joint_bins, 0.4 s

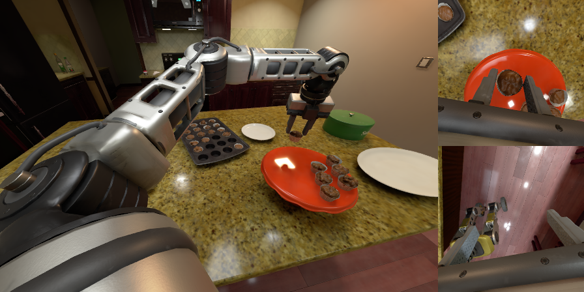R joints 10 136 15 99 140 -104 17, 300 -356 396, 0 0 -100, 0 -100 0, 110. L joints 111 29 -109 67 -82 86 71, 587 226 193, 17 13 -98, 58 -81 -1, 43. Torso joints 465. Base. Head 49 35. Camera 97 67 441, 53 62 -58, 76 -65 0

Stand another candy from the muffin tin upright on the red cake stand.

128 128 128 128 128 128 128 255 110 95 129 109 125 117 146 95 128 128 128 128 128 128
